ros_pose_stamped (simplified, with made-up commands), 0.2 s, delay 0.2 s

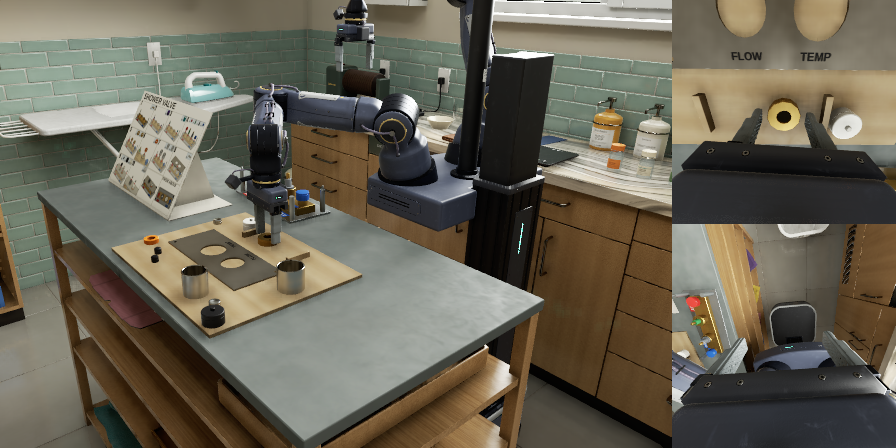R 371 70 346, 0 0 -100, 0 -100 0, 110. L 81 597 32, 0 0 -100, 100 -8 0, 62. Base. Camera -947 1272 563, 70 -60 -38, -65 -76 1
right_pose: {position: {x: 0.3707, y: 0.0702, z: 0.3462}, orientation: {x: 1.000, y: 0.000, z: -0.001, w: 0.001}}
right_gripper: {position: 0.1100}
left_pose: {position: {x: 0.0808, y: 0.5965, z: 0.0321}, orientation: {x: 0.736, y: 0.677, z: 0.003, w: 0.001}}
left_gripper: {position: 0.0615}
base: {forward: 0.0000, left: 0.0000, turn_left: 0.000}

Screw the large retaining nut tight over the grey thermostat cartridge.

right_pose: {position: {x: 0.3710, y: 0.0700, z: 0.3463}, orientation: {x: 1.000, y: 0.000, z: -0.001, w: 0.000}}
left_pose: {position: {x: 0.0810, y: 0.5968, z: 0.0227}, orientation: {x: 0.736, y: 0.677, z: 0.004, w: 0.000}}
base: {forward: 0.0001, left: 0.0000, turn_left: 0.000}
